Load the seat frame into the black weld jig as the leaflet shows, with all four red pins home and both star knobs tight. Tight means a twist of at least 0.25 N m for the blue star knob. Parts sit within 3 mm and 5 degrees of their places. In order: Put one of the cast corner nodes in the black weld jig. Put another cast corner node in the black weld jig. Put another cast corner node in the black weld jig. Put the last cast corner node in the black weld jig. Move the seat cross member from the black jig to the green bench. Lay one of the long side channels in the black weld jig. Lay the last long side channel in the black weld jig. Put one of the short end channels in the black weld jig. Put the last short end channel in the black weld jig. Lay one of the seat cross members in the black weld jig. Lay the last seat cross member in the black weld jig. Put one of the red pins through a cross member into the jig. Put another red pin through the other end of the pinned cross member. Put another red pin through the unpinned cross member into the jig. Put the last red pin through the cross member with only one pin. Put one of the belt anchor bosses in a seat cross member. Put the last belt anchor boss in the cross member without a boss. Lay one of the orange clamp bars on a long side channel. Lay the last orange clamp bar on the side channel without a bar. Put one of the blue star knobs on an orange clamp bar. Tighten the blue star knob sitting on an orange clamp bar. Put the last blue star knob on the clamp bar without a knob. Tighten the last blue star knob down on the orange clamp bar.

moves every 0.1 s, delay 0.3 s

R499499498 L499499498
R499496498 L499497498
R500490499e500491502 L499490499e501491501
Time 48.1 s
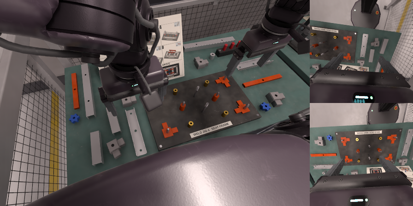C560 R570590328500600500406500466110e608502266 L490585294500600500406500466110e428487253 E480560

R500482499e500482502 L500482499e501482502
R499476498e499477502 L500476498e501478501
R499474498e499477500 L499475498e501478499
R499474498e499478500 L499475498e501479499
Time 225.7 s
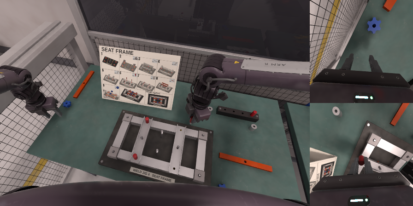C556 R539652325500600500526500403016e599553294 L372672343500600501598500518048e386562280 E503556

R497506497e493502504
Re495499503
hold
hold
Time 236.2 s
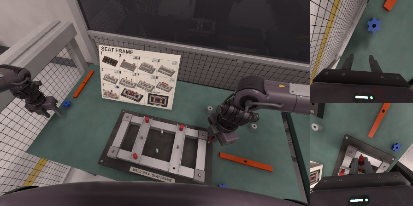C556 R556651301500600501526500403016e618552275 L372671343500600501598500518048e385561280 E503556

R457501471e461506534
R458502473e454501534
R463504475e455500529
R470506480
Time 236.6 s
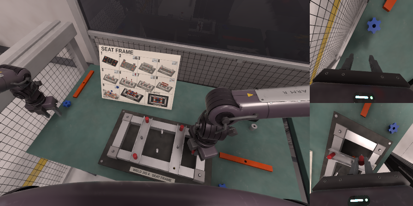C556 R536651289500600501526500403016e604555290 L372672343500600501598500518048e385561280 E503556

R480508486
R490509491
R497505496
R500501498
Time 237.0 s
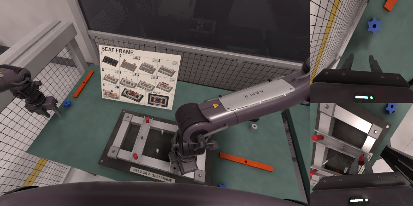C556 R523654281500600500526500403016e588557300 L372672343500600501598500518048e386561280 E503556

hold
hold
hold
R502501499
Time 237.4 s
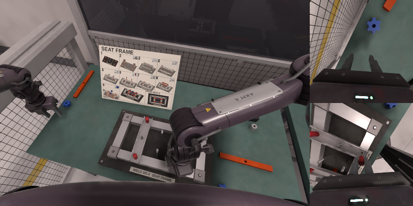C556 R521655280500600500526500403016e586559300 L372671343500600501598500518048e385561280 E503556

R503502499
R503503499
R502504499
R501505498
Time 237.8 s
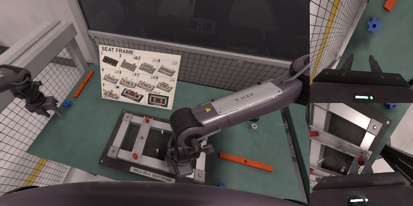C556 R522656280500600500526500403016e586559300 L372672343500600501598500518048e386561280 E503556

R500505498
R500504499
R501504499
R501504499
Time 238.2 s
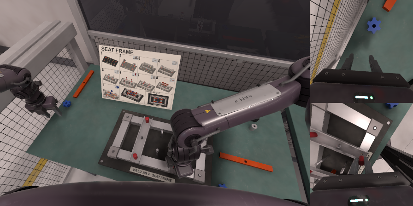C556 R522658280500600500526500403016e586561300 L372672343500600501598500518048e386561280 E503556

R501505499
R501505499
R500504499
R500504499
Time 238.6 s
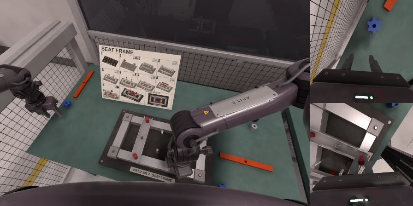C556 R522660280500600500526500403016e586562300 L372672343500600501598500518048e386561280 E503556

R500505499
R501505499
R501504499
R501504499
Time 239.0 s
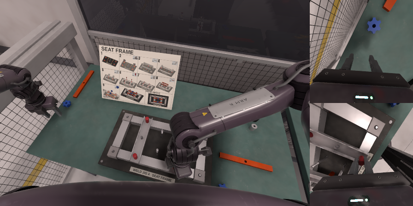C556 R522662280500600500526500403016e586563300 L372672343500600501598500518048e386561280 E503556

R501505499
R501505499
R501504499
hold
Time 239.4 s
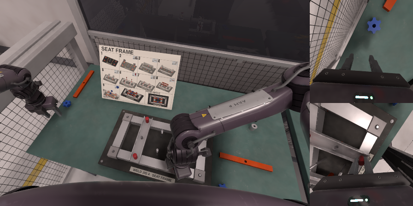C556 R522665280500600500526500403016e586565299 L372672343500600501598500518048e386561280 E503556

hold
R501499499
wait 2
R501500499
R501500499500500500513
hold
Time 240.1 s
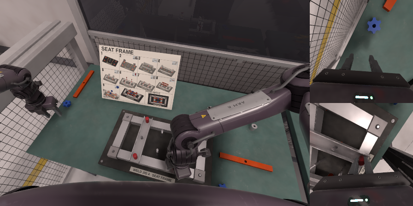C556 R522665280500600500526500403016e586565299 L372672343500600501598500518048e386561280 E503556

hold
hold
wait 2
R501497499
R501489499
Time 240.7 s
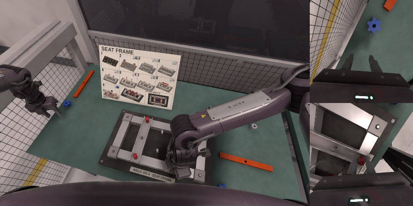C556 R522665280500600500526500403029e586565299 L372672343500600501598500518048e386561280 E503556

R501483500500500500523
R502480501
R505483505
R511490513
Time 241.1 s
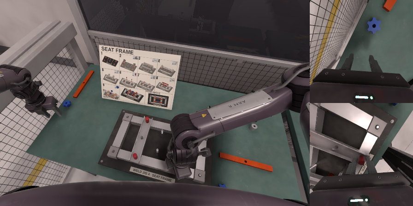C556 R522661280500600500526500403029e586563299 L372672343500600501598500518048e386561280 E503556

R518497523
R524502531
R528504537
R530505540e520489488
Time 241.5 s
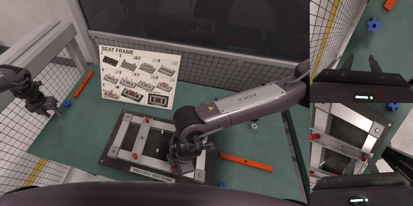C556 R526657286500600500526500403052e593558297 L372672343500600501598500518048e386561280 E503556

R531505540e515492489
R530506541e512495491
R530507541
R531507541
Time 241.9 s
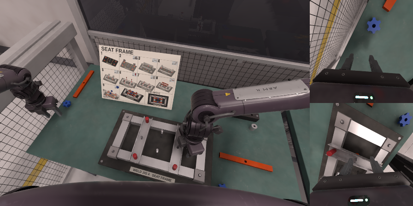C556 R537658301500600500526500403052e602555291 L372671343500600501598500518048e385561280 E503556

R531507540
R531507540
R531508541
R530508541
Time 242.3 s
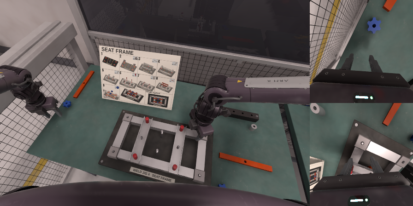C556 R550662320500600500526499403052e606555289 L372672343500600501598500518048e386562280 E503556

R530508540
R530509540e483503511
R529509538
R525507534
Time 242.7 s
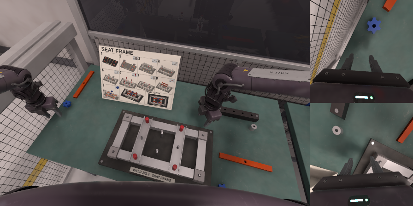C556 R563666338500600499526499403052e603556291 L372672343500600501598500518048e385562280 E503556

R520507526
R515506518
R510504510
R505502504
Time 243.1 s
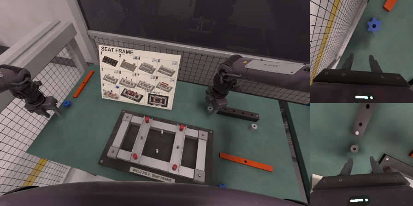C556 R574669354500600500526500403052e595559295 L372672343500600501598500518048e385561279 E503556

hold
hold
R501504497
R501509497
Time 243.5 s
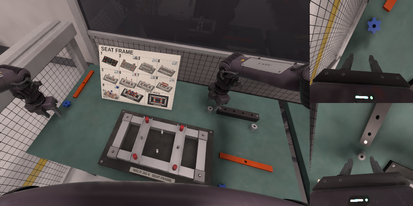C556 R578671359500600500526500403052e592561297 L372672343500600501598500518048e385561279 E503556

R501515497
R500517498
R500515498
R501510498
